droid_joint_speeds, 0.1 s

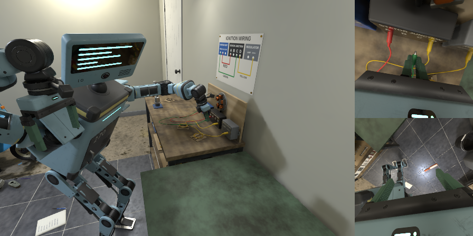R joints 63 135 7 123 -32 101 -152, 240 -360 332, 0 0 -100, 0 -100 0, 110. L joints 117 49 -80 88 69 -89 65, 634 344 74, 31 15 -94, 45 -89 1, 11. Torso joints 361. Base. Camera 647 -702 575, -18 88 -43, 98 20 -1

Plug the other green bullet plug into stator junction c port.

[0.00, 0.00, 0.00, 0.00, 0.00, 0.00, 0.00, 0.00, -0.08, -0.08, -0.01, -0.27, -0.05, 0.15, -0.16, 1.00, 0.000, 0.000, 0.000, 0.00]
